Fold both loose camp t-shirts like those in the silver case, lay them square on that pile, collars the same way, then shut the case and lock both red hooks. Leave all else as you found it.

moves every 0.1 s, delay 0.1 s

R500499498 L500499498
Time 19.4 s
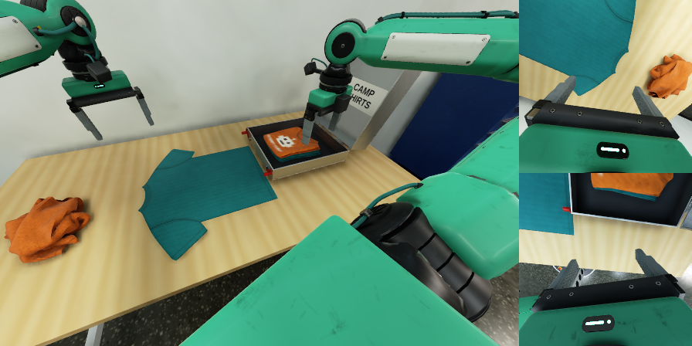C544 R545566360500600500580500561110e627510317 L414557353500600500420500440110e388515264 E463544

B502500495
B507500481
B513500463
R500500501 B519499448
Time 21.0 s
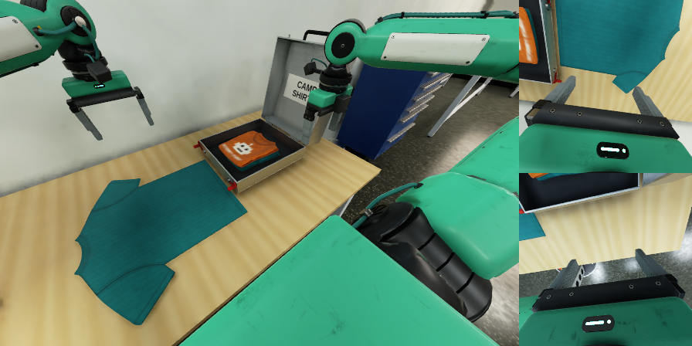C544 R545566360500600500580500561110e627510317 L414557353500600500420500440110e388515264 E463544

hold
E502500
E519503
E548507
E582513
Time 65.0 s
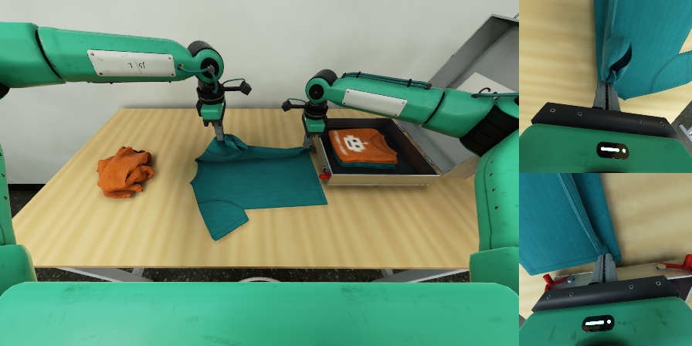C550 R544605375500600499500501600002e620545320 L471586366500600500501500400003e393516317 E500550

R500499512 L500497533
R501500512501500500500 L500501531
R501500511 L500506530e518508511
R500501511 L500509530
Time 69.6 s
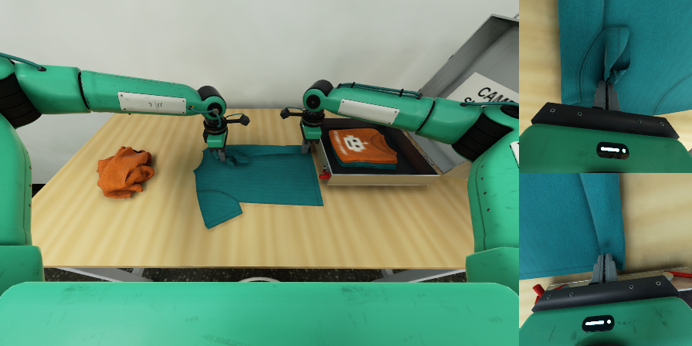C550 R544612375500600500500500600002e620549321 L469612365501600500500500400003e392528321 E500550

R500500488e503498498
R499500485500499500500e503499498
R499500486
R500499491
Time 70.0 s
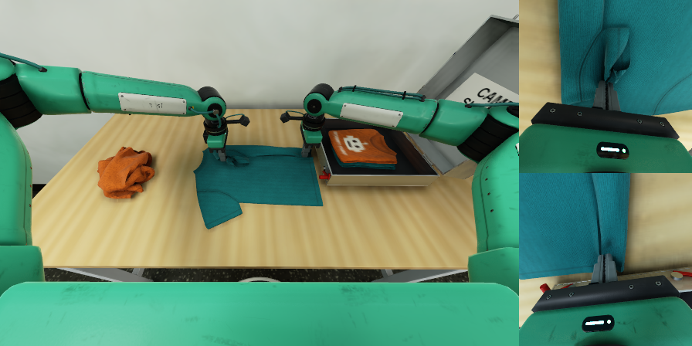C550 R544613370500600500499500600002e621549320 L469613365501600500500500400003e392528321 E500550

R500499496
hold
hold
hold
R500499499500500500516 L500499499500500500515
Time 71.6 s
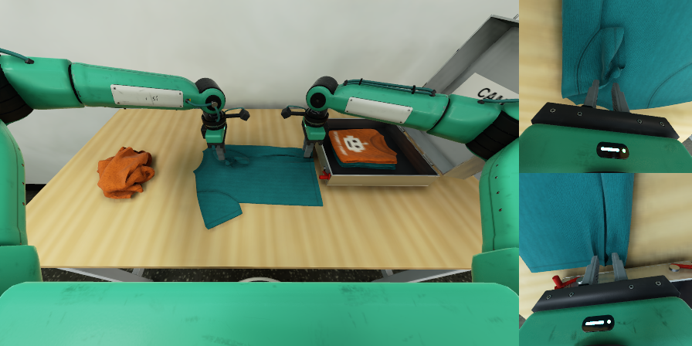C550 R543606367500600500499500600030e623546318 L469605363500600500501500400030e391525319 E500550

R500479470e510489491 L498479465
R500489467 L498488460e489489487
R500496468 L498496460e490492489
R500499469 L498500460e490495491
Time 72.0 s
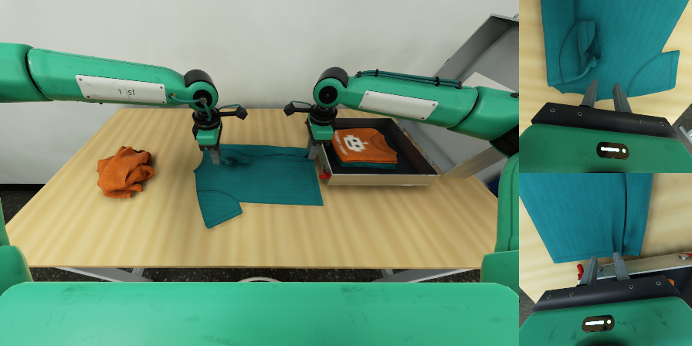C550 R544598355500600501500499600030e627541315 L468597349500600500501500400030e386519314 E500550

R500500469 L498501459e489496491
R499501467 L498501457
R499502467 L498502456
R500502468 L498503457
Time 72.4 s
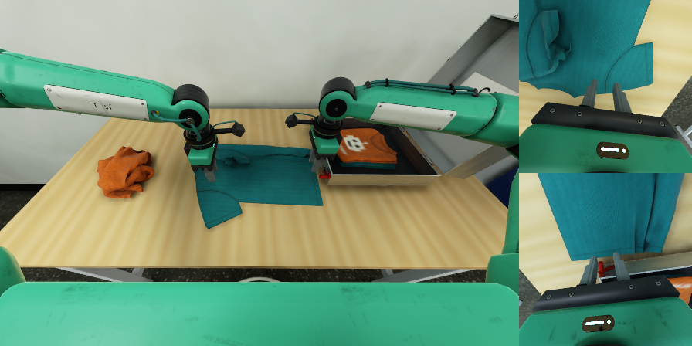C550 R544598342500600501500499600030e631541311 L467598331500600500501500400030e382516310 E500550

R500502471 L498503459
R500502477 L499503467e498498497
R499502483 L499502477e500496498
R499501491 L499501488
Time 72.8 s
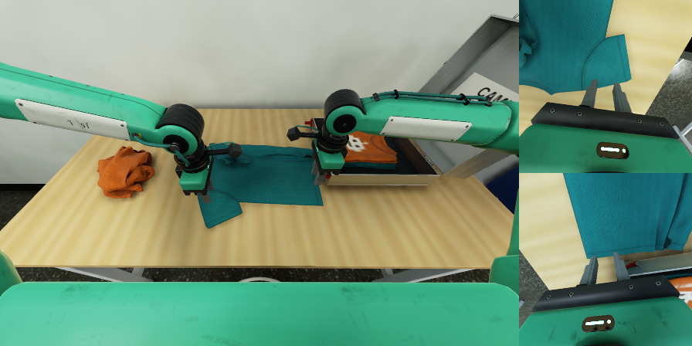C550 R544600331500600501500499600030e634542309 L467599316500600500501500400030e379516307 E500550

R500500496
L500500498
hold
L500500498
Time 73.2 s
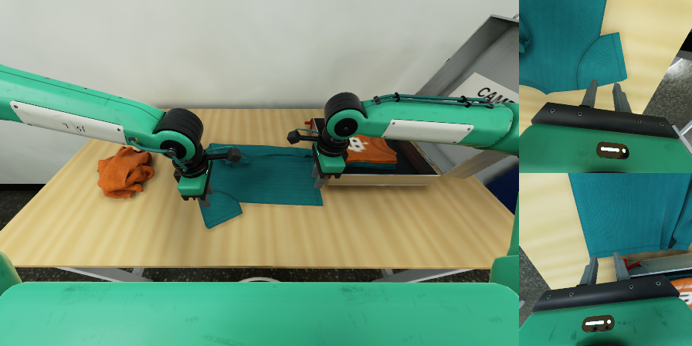C550 R544600330500600500500500600030e635542308 L467600314500600500501500400030e379515307 E500550

R500502494 L499503492
R500507488 L499507484
R501512484 L499512479
R501515483500499500500 L499516479
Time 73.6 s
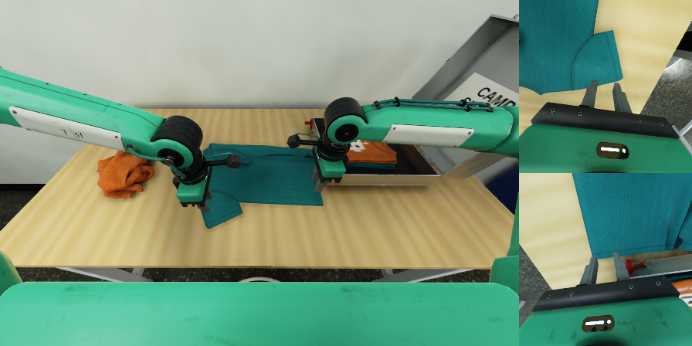C550 R544602327500600500500500600030e635543308 L466602310500600500501500400030e379516307 E500550

R501519487 L499520483
R501521491e500508500 L499522488
R500521495 L499521492
R500518497 L500518495e505509508
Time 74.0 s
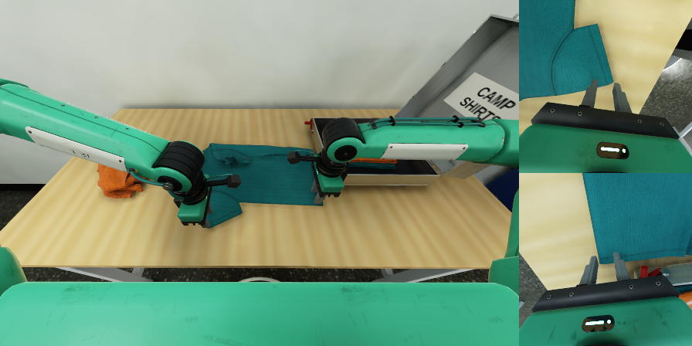C550 R545611322500600500499500600030e636547307 L466611304500600500501500400030e380520310 E500550

R500511498 L500510498e504504504
L500503499
hold
hold
hold
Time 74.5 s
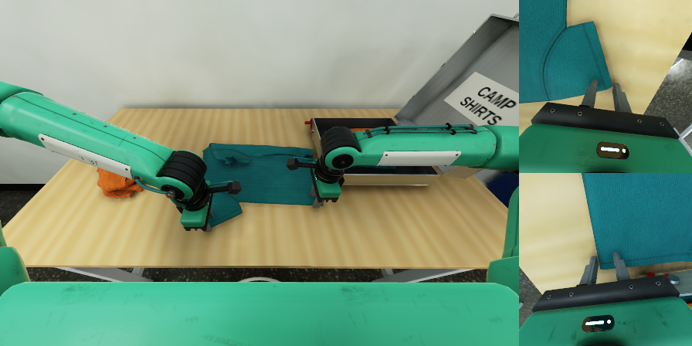C550 R545614321500600500499500600030e636549308 L466614303500600500501500400030e382522312 E500550

R500500500 L500500499
R500501499 L500501499
R500502499 L500502499
R500502499 L500502499
R500502499 L500502499
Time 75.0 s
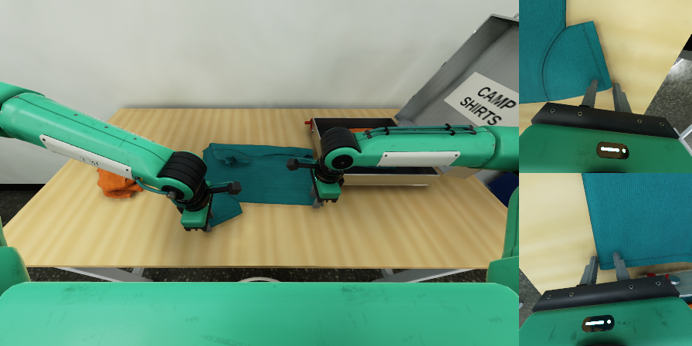C550 R545615321500600500499500600030e636549308 L466615303500600500501500400030e382522313 E500550

R500502499 L499502499
L499502499
R500502499500500500493 L500502499500500500494
R500502500 L500502500
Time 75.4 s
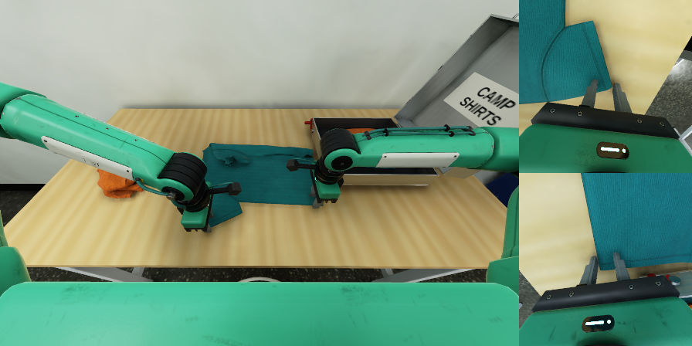C550 R545615322500600500499500600030e636550308 L466615303500600500501500400030e382523313 E500550

R500502501499500500494 L499502501499500500494
R500502501 L499502501
R500502501500500500497 L500502501500500500496
R500501502 L500502502
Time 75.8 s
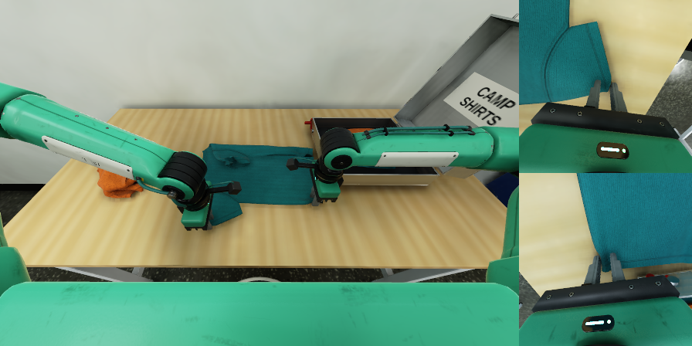C550 R545615322500600500499500600019e636550308 L466615304500600500500500400019e382523313 E500550

R500501501499500500495 L500501502499500500495
R500502502 L499502503
R500502502500500499495 L499502502500500500495
R500502503500500499495 L500501503500500500495
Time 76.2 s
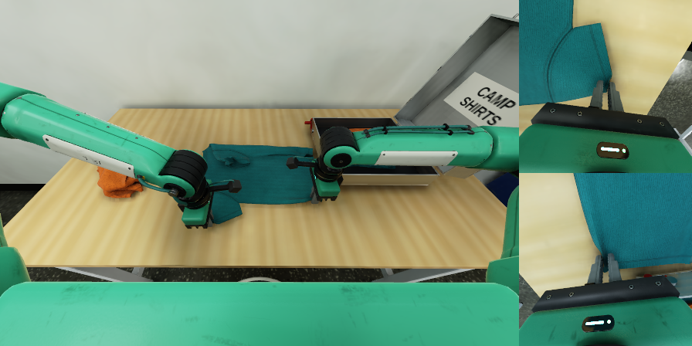C550 R545615323499600500499500600010e636550308 L466615305500600500500500400010e381523313 E500550

R500501503500500500500 L500502503
L500502503
R500502501
R500502500500500500490 L499501500
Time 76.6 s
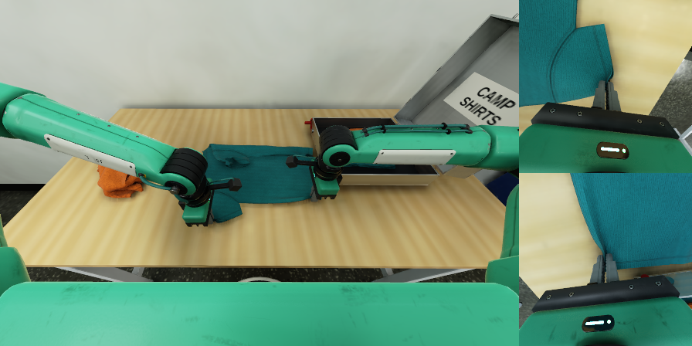C550 R544615324500600500499500600005e636550308 L466615306500600500500500400004e381523313 E500550

hold
R500501500
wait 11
R500500500 L500497501
R500498501499500500500 L500491503499500500500
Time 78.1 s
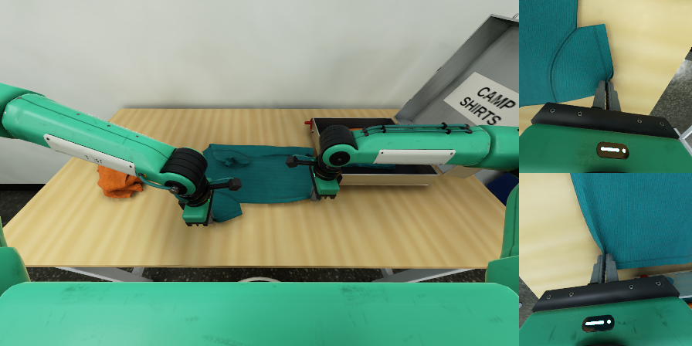C550 R544615325500600500499500600004e635550308 L466615306500600500500500400004e381523313 E500550

R500495502498501500500 L500485505498500500500
R499492502498501500500 L500480507498500500500
R499490503498500500500 L501475511497500500500
R499490504497500500500 L501473514497500501500
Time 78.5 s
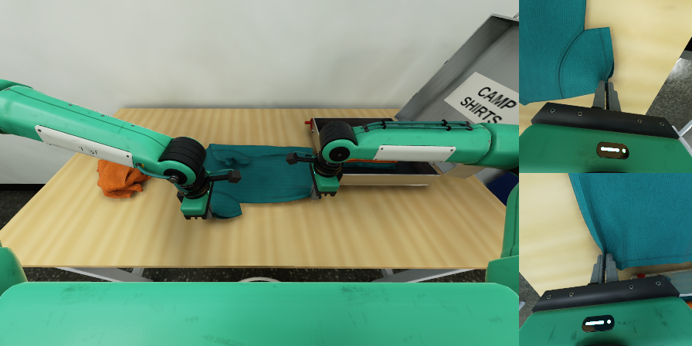C550 R544614325500600498500502600004e635549308 L466610308500600497500497400004e380521310 E500550

R500491505496500500500 L501474516496500501500e499488495
R500492506496500500500 L501476518495500500500
R499493507496500500500 L501478521495500500500
R499493507496500500500 L501480524495500500500
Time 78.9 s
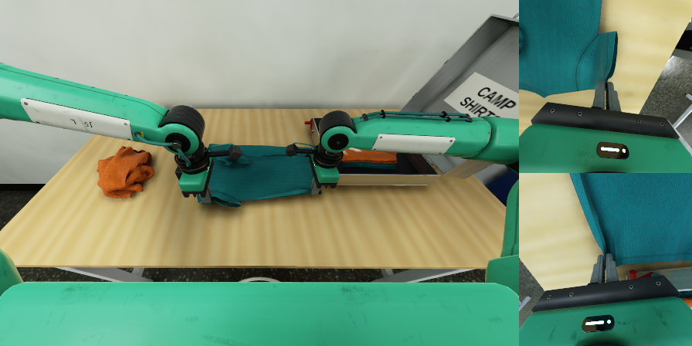C550 R544610328500600493500507600004e634548309 L466599315500600491500491400004e379516308 E500550

R499494508496500500500 L501481527495500500500
R499495509496500500500 L501482529495500500500
R499495509495500500500 L501484530494500500500e510499508
R500496509495500500500 L501487531494500500500
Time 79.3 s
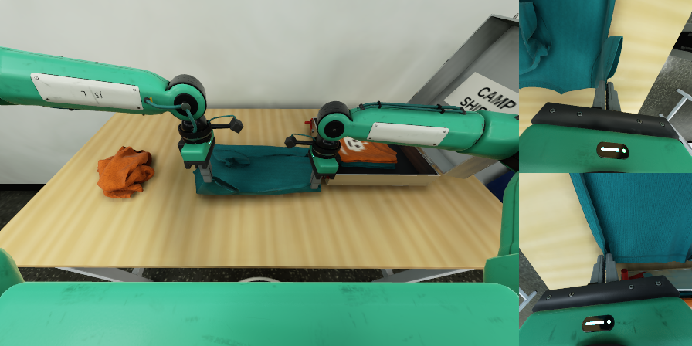C550 R544608332500599487500513599004e632547311 L467591327500599484500484401004e380516309 E500550

R500497509495500500500 L501491531494500500500
R500498509495500500500 L501495530494500500500
R499499509495500500500 L501500530493500500500
R500501508495500500500 L501504531493500500500
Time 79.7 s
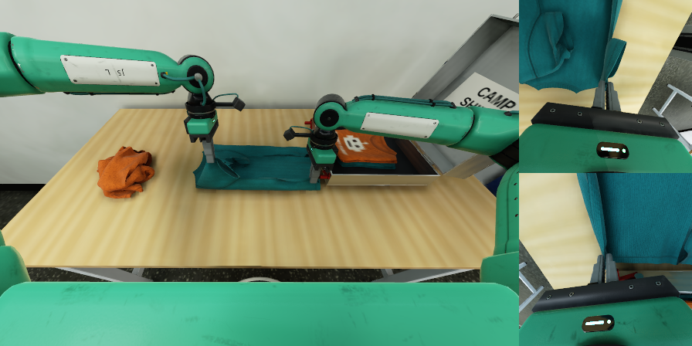C550 R544607336500598479500521598004e630547313 L467587341500597474500474403004e386518313 E500550

R500502508495500500500 L501508532493500500500e521511517
R500502508495500500500 L501511531493500500500
R501502508495500500500 L502514530493500500500
R501502508495500500500e494501505 L501516528493500500500
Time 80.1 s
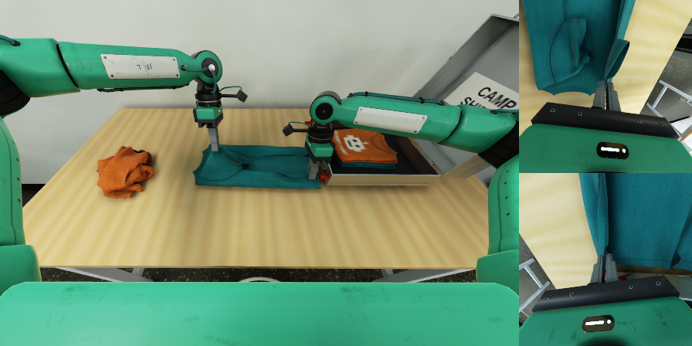C550 R544608340500596471500529596004e627549315 L468590354500593463500463407004e394522320 E500550

R500503507495500500500e491501507 L501517525492500500500
R500504507495500500500 L500518523493500500500
R501505506496500500500 L500521520493500500500
R501506505496500500500 L501523517493500500500
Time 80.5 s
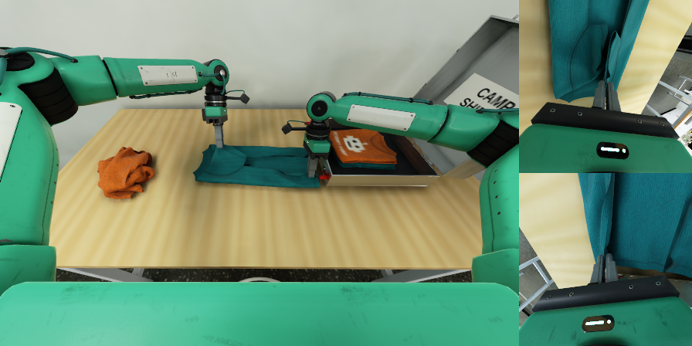C550 R544610343500593464500536593004e625550317 L468598366500588452500452412004e403531327 E500550

R500505505496500500500 L501522514494500500500
R500504504497500500500 L500520510496500500500
R500503502498501500500 L500516506497500500500
R500502501 L500511504
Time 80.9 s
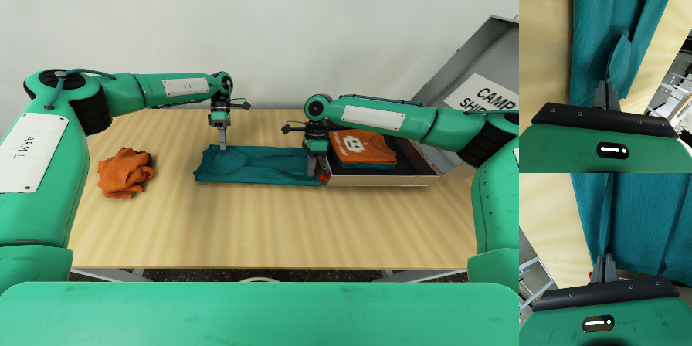C550 R544613346500591459499541591004e623552318 L469608372500583444500444417004e412540332 E500550

R500501500499500500500 L500505502
L500501500500500500500
hold
R500499499
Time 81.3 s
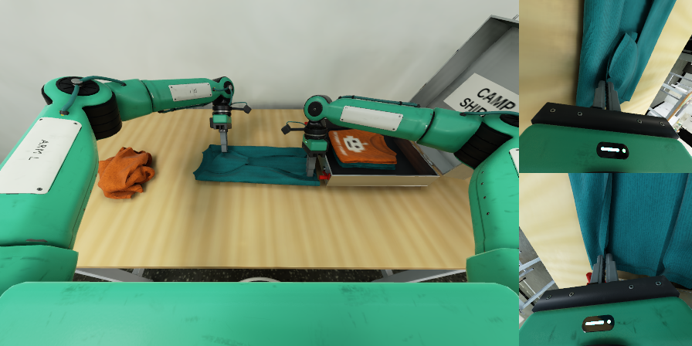C550 R544613346500591458500542591004e622553319 L469611374500582443500443418004e414543333 E500550

L499499499
hold
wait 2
R500499499500500499514 L500499499500500500514
hold
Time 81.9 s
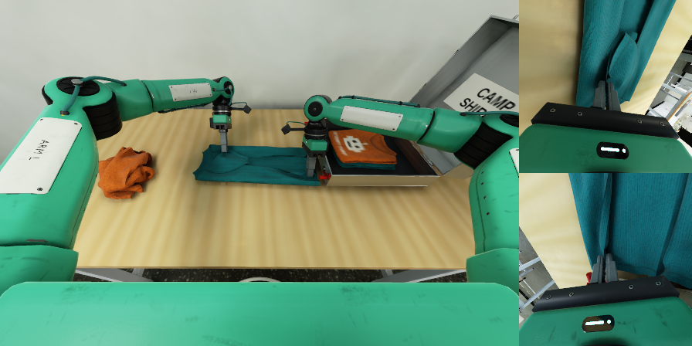C550 R544613346500591458500542591005e622553319 L469611374500582443500443418004e414543333 E500550

R499499499500500500500
hold
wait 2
R500495504501500500500 L499494503501500500500
R500491509502499500506 L499489509502500501507
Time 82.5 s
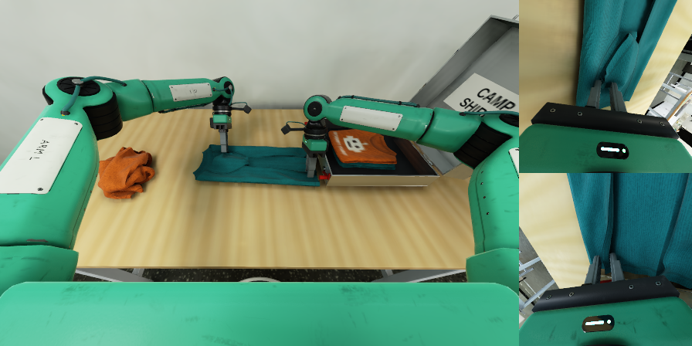C550 R544613347500591458500542591018e622553319 L469611374500582443500443418018e414543333 E500550

R499486512504499500500 L499484513504500500500
R497483512506500500503 L500483514505501500500
R496481509507502500500 L498482512507502499500
R494481506507504499500 L497483510509504499504
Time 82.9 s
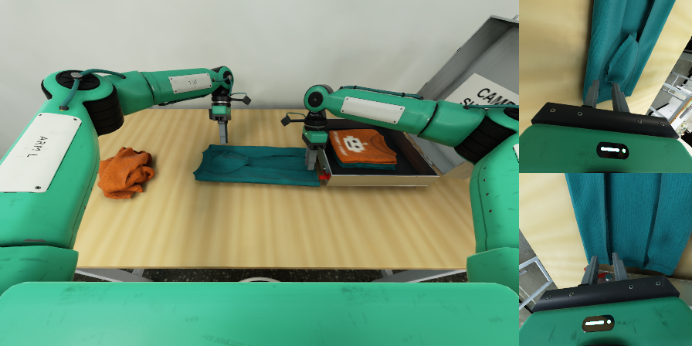C550 R544607352500593464500536593027e621550320 L469605380500585448500448415025e416540333 E500550

R493482504507506498500e497487501 L493483509510506498500
R491482503507508498504e497485501 L492485507510508497500e493486495
R489483501508511497500 L490487505511510495500
R488484501508512497500 L490488504512512495503
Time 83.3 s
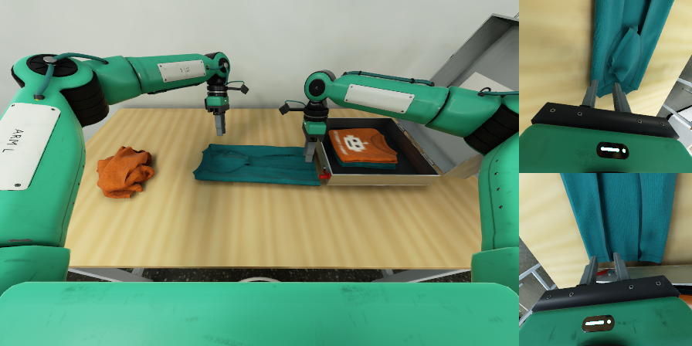C550 R541599354499596473510526596031e621544319 L466598384499592461489461409029e413533331 E500550

R489487500507511497500 L490491502511510496500
R491491500505508498500 L493494501508507497500
R495495500503504499500 L496497499504504498500
hold
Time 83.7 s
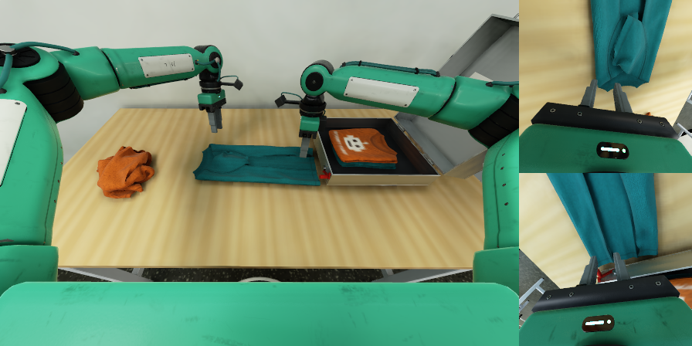C550 R537595354500598483525517595031e619539320 L463595385500597474475475406032e405529327 E500550

hold
hold
R500499498501500500500 L507499499501499500500
R500499497503499500500 L515499499501498500500
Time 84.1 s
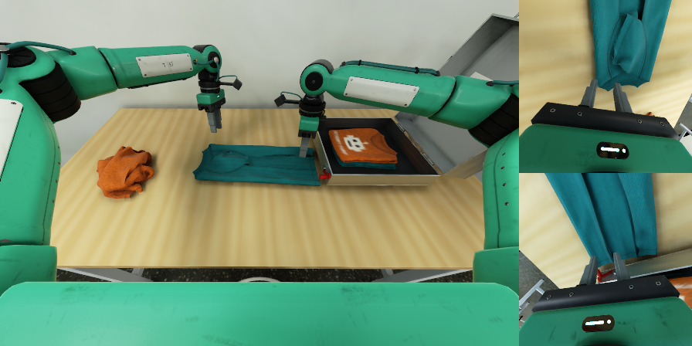C550 R536595354500599483525516595031e619539320 L463595385500597474475475406032e404528327 E500550

R500499496505497500500 L524499499502497501500
R501499495507496500500 L531499499503496501500
R501500494508495500500 L539499498503496501500
R502500493509495500500 L544499497504495501500
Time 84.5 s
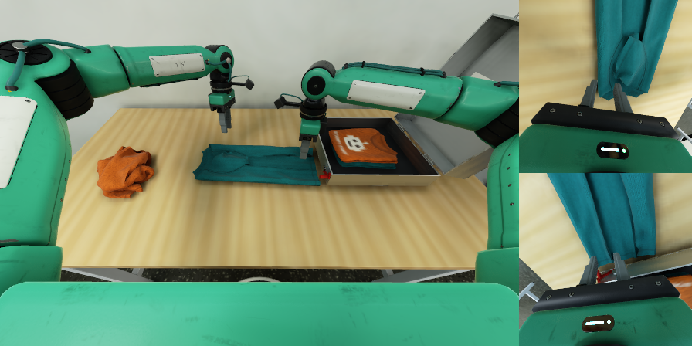C550 R537595353501600491521509597031e621538319 L474595385500597477480478405032e410528329 E500550

R502500492510495500500 L547500497504495501500e534499508
R502500492509495500500 L547500497504495501500e536498507
R502501492508495500500 L546500496503495500500e536499506
R502501491508496500500 L545500496503495500500
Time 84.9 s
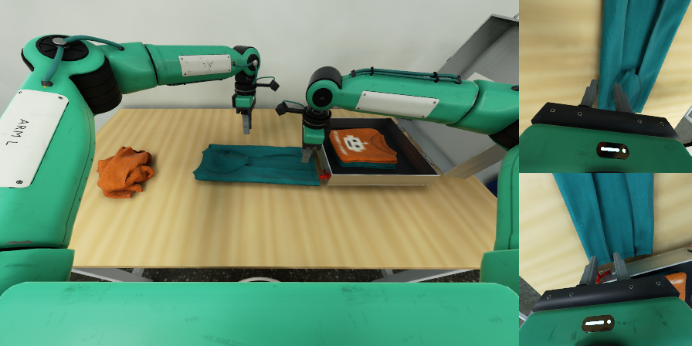C550 R537595350501600504513495599031e624538316 L494595384500598482487483402032e423527332 E500550

R503501490507496499500 L544500495503496500500
R503502490506497499500 L543499495503497500500
R503503491505497500500 L542500495502497500500
R504503491504498500500 L541501495502498500500
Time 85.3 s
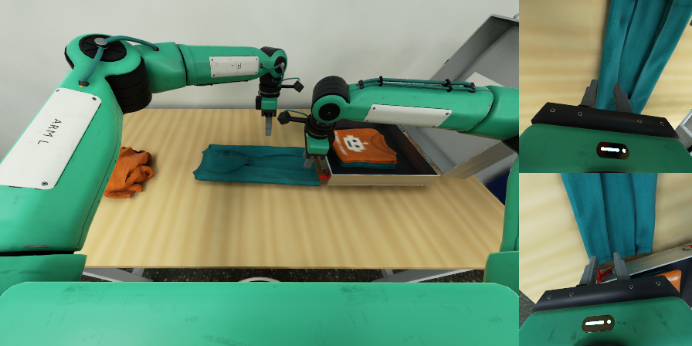C550 R539596346500599515508485599031e628538313 L513595383500599486493486401032e438527333 E500550

R505503490503498500500 L540501495502499500500
R504504489 L540501494501499500500
R505505489501499500500 L539503494
R506508489 L539507493
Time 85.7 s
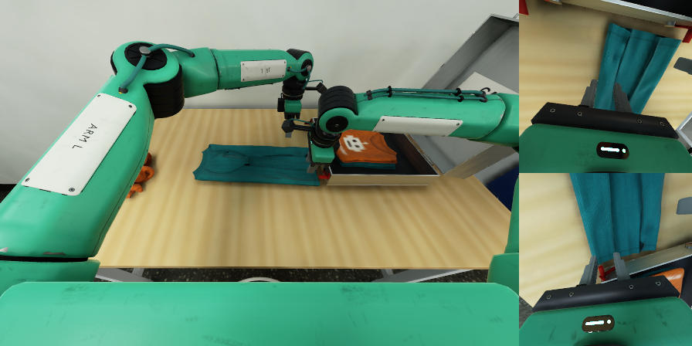C550 R541598342500598518506482598031e631539311 L530596381500599487495487401032e453530333 E500550

R507514489 L537516492
R508520489e506508494 L533526492
R506522493 L521528495
R503522496 L509526497
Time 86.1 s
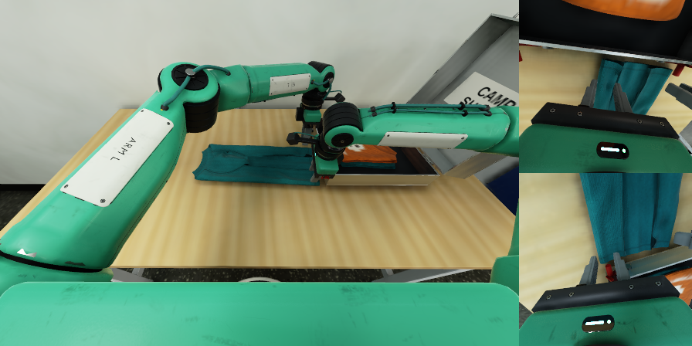C550 R544605338500598519505481598031e634542308 L545605378500599487495487401032e469537331 E500550

R500519498 L501520499
R500514499500500499500 L500515499
R500507500 L500508499
R499502499
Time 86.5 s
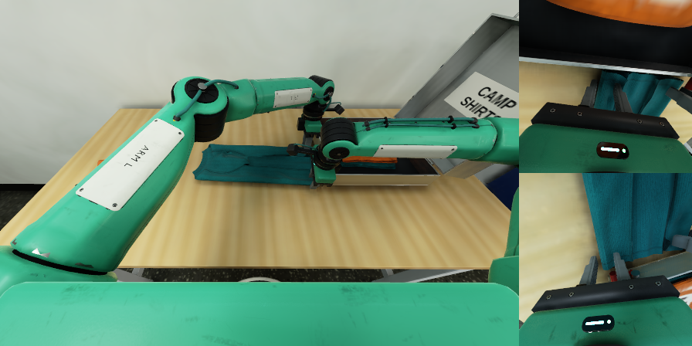C550 R545613338500598518505482598031e635546308 L547613378500599487495487401032e472542331 E500550

hold
hold
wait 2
L498499499
L497498498
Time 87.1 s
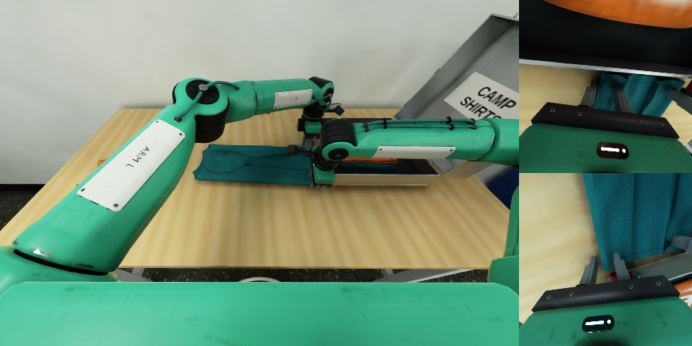C550 R545613338500598519505482598031e635546308 L547613378500599487495487401032e472543331 E500550

hold
hold
hold
L500500499
R499500500 L499501499
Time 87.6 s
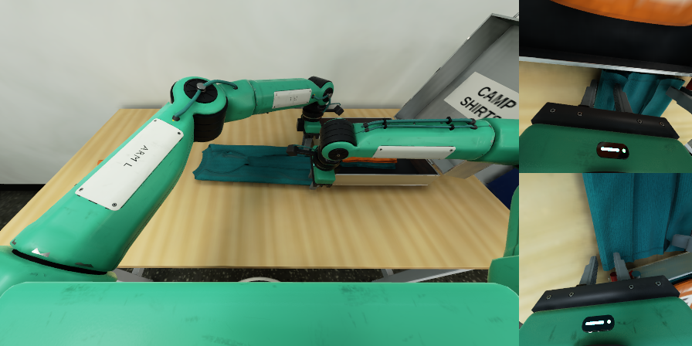C550 R545613338500598519505481598031e635546308 L547613378500599487495487401032e472543331 E500550

R499501500 L499502498
R499502499 L499502498
R499502499 L499502498
R500501499 L499501499
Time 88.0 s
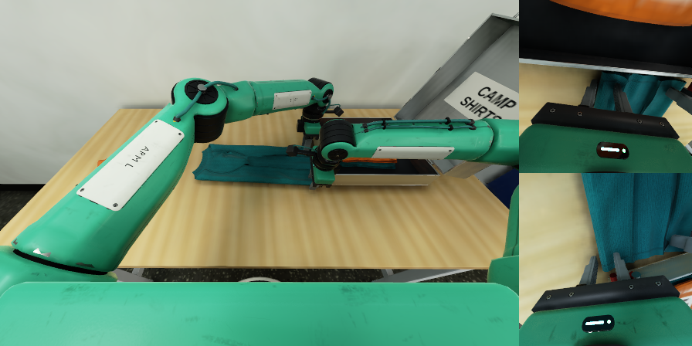C550 R545614338500598519505481598031e635546308 L547614378500599487495487401032e472543331 E500550

R500501500 L498501499
R499501500 L499502498
R499502499 L499502498
R499501499 L499502499
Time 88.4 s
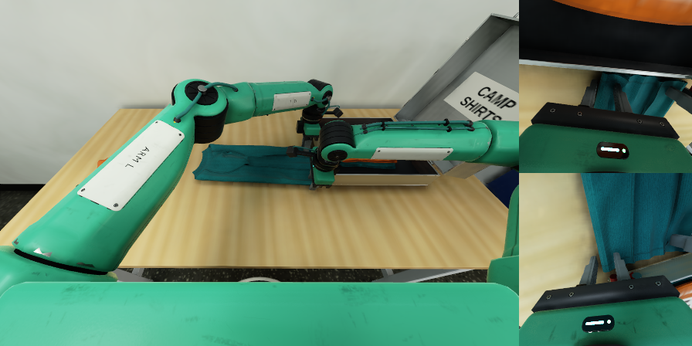C550 R545615338500598519505482598031e635547308 L547615378500599487495487401032e472544331 E500550

R499501500500500500496 L499502499501500500495
L499502498
R499501501500500500493 L499502497500500500495
R499501501
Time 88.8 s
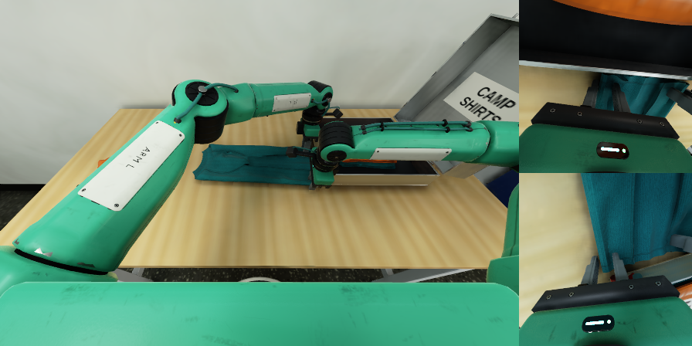C550 R545615339500598518505482598026e635547309 L547616378500599488495488401027e472544331 E500550

R500500502501500500493 L499501498500500500492
L499501498
R499500501500500500495 L499502498500500500495
R499500501
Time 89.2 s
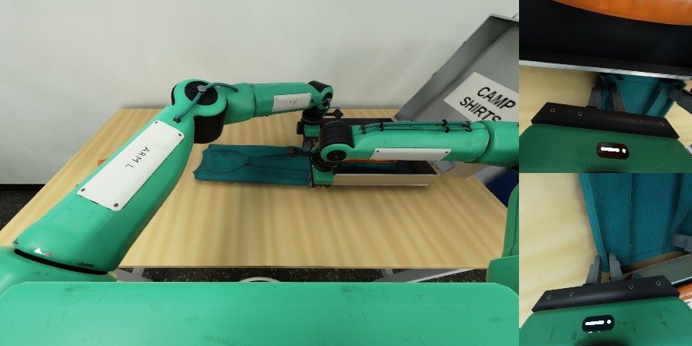C550 R545615339500598519505481598015e635547309 L547616378500599488495488401015e471544331 E500550

R499500501500500500494 L499501497500500500494
R500500502500500500495 L499501497500500500494
R500501501
hold
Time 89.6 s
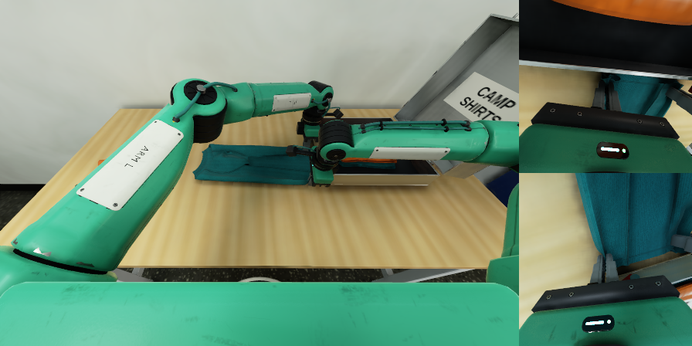C550 R545615340500598519505482598005e634547309 L547615377500599488495488401005e471544331 E500550

L499501498
R499501500
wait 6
R497497499500500499500 L496497498500500499500
R493493499 L493493499
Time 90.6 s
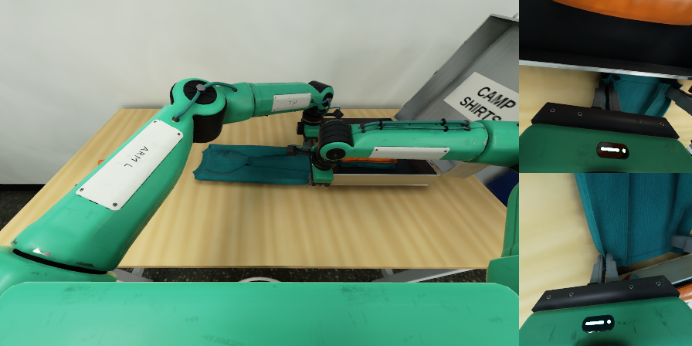C550 R545615340500598518505482598005e634547309 L547615377500599488495488401005e471543331 E500550

R488487499501500498500 L488486500500500498500
R485481499501500497500 L486480500500500497500
R482474499501500496500 L482474500500500496500
R480470499500500496500 L480470500499500496500
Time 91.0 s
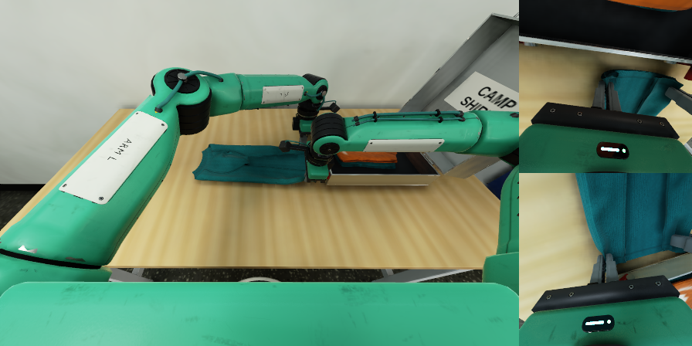C550 R540609340503598519505481598004e630545312 L542609377503599488495488401005e464539333 E500550

R479467499500500496500 L479467500499500496500
R478465500500500496500e476476514 L480466500500500496500
R478467500500500496500 L479467500500500496500
R477469500500500496500 L477469500500500496500
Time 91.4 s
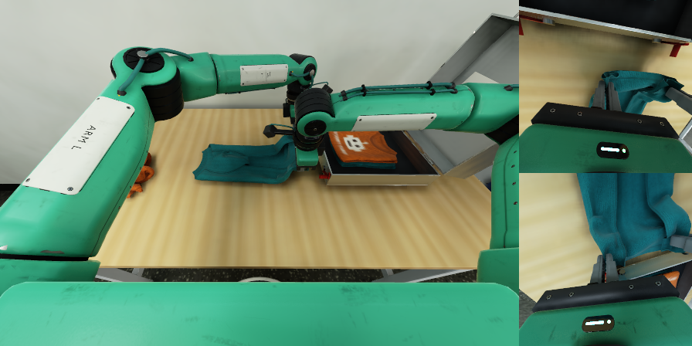C550 R532595340509598519503480598004e620536318 L534596377509599488494489401005e452532334 E500550

R474473500500500495500 L474473500500500495500
R471475501500500495500 L472475500500500495500
R468477501500500495500 L468477501499500495500
R466478501500500495500 L466477502499500495500
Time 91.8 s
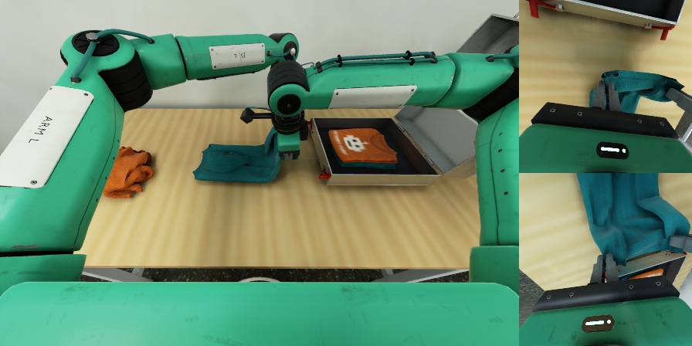C550 R521584341516597519502480598004e607527324 L523584378516598488493489401005e438526333 E500550

R464480500500500494500e454482511 L464480502500500494500e462494494
R463482500500500494500e452473505 L464483501500500494500
R463487501500500494500e452472501 L463487501500500494500
R464492502501500495500e454482502 L464492501500500495500
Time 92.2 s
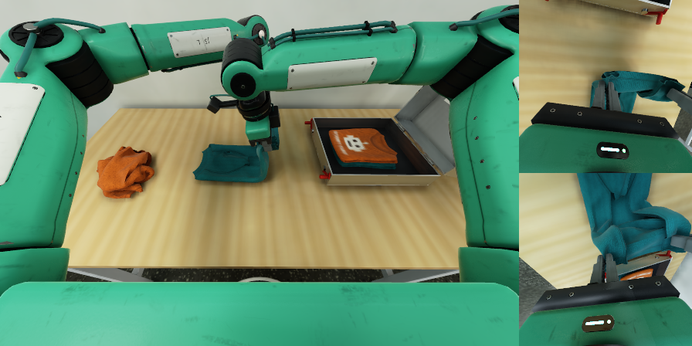C550 R506577341524595519500480598004e588518328 L508577379524596488492489401005e421523330 E500550

R465500502501500495500e454495504 L464500501500500495500
R465506501500500495500e454500504 L465506501500500494500
R465512501500500495500e451496499 L465512501500500494500
R465515501500500495500e450497497 L465515501499500495500
